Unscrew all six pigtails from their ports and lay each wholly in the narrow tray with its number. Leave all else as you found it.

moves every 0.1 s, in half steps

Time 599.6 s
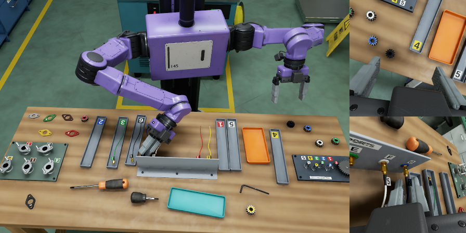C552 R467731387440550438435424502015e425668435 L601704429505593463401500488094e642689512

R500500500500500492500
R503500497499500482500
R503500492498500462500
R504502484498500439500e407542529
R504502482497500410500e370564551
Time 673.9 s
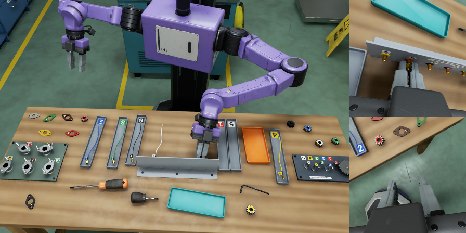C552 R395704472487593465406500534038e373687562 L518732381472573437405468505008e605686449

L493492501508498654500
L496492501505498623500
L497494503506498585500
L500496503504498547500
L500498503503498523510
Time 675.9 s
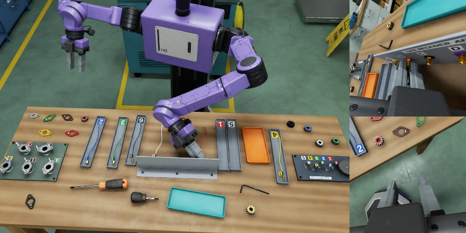C552 R395704471487593465406500534038e373687562 L520731381560545434441581502008e563674436

L497500500502500533500
L494502500503500574500e599514508
L493502501505500612500
L490502501505500640500e690550542
L490500501506498656500e700566566
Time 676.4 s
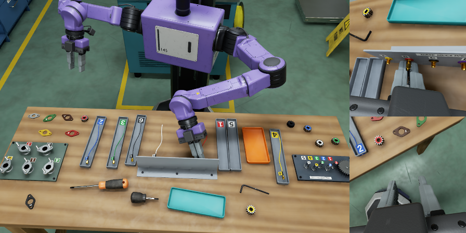C552 R395704472487593465406500534038e373687562 L519731381523572435406535505008e582677439

L490498501506496661500e696580590
L490496501508496663500
L490494501508498660500
L492492500506498653500
L494492503506498624500
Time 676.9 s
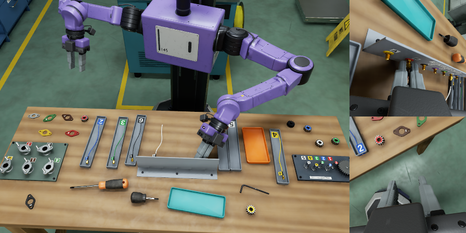C552 R395703472487593465406500534038e373687562 L517731381447558438425434504008e615692458

L497494503505498586500
L500496503503498548500
hold
L500498503501500510500
hold
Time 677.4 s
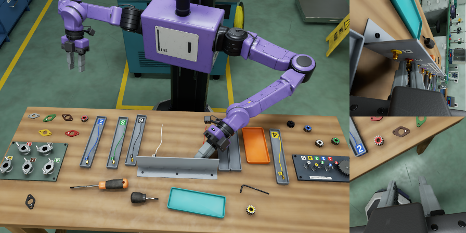C552 R395704471487593465406500534038e373687562 L516731381433541438446416502008e620695464

hold
hold
L501500501499500482510
L504500501497500458507
L507502501497500418500
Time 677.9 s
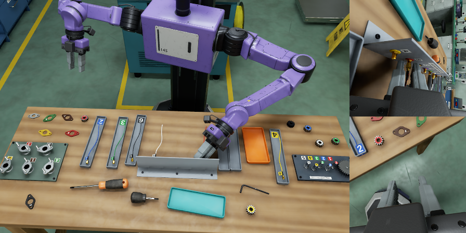C552 R395704471487593465406500534038e373687562 L517731381438548438437422503015e619695464

L508502500495500385500
L508502500497500359500e394444397
L510498501495500343500
L510496501494500336500
L511490500492500332500e300422403
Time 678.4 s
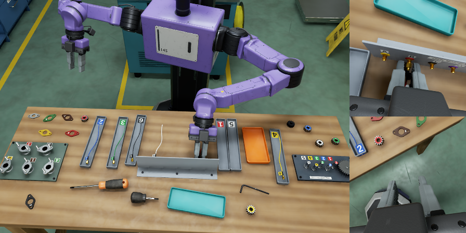C552 R395704471487593465406500534038e373687562 L518732381500577437400503504015e601685446

L511488500489500335500e289432426
L510486499489500343500e293450450
L506486500491500376500e333468472
L504488499493500414500
L503492500497500452500
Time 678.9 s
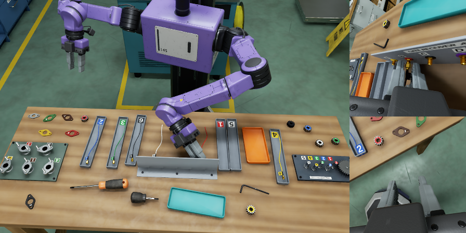C552 R395704471487593465406500534038e373687562 L520731381557548433437578503015e567675436

L503496500498500479485
L500498500501500507500
L496500499502500535500
L494502500503498579500e600516509
L492502500505498617500
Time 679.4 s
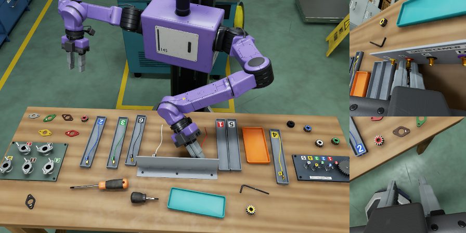C552 R395704472487593465406500534038e373687562 L520731381547558434424565503008e569675437

L490502501505498646500e691552546
L490500501506498658500e704568573
L490498501506498664500e693580595
R499502499 L489494500506498664500e674580614
L490492501506496661500
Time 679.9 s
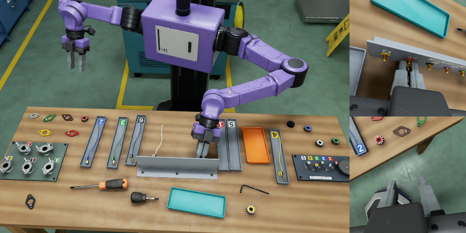C552 R395704472487593465406500534038e373687562 L518732381471572437406466505008e606688450

L493492501506496653500
L496492501506498619500
L497494503505500581500
L500496503504500544500
L500498503503498520510
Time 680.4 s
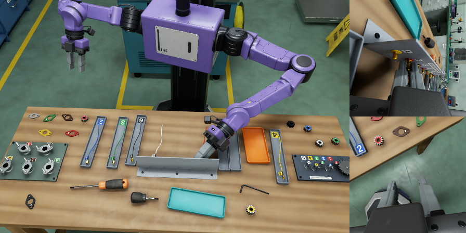C552 R395704471487593465406500534038e373687562 L516731381432541438447415502008e620695464

L501498501500498492507
L504500501498500465500
L504502501497500426500
L507504501497500393500
L507504501495500363500e405450403
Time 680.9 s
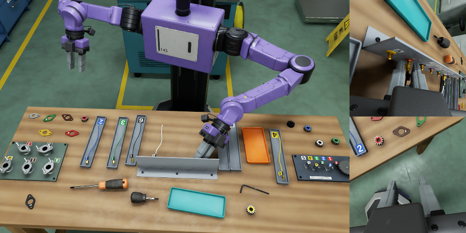C552 R395704471487593465406500534038e373687562 L517731381451561437420439503015e617693460

L510500501494500344500
L513498501495500335500
L513492501494500330500e304422396
L511490500492500332500e289430417
L510488499489500337500e285448441
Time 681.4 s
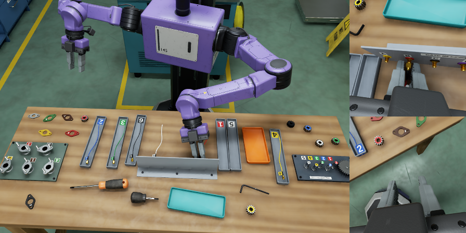C552 R395704471487593465406500534038e373687562 L520732381528571436409540504015e588680440

L507486499491500367500e322462467
L504488499493500405500e371478485
L503490500497500443500e424488495
L501496501497500472485
L500498500499500501500
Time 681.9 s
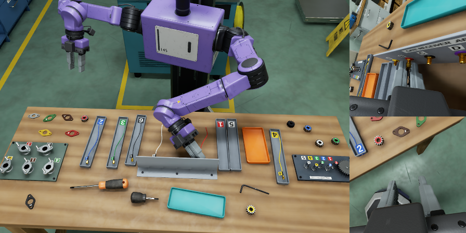C552 R395704471487593465406500534038e373687562 L520731381560545433442581502008e564675436

L497500500500500528500
L494502500503500571500e591514508
L492502500506500610500
L490502501506498641500e684550542
L490500501508498657500e703566568
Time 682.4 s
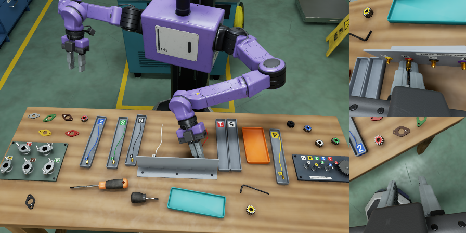C552 R395704472487593465406500534038e373687562 L519731381524572435406535505008e582678438

L490498501506498664500e696578593
L490496501506498664500
L490494501506496661500
L492492500506496656500
L494492503506498627500
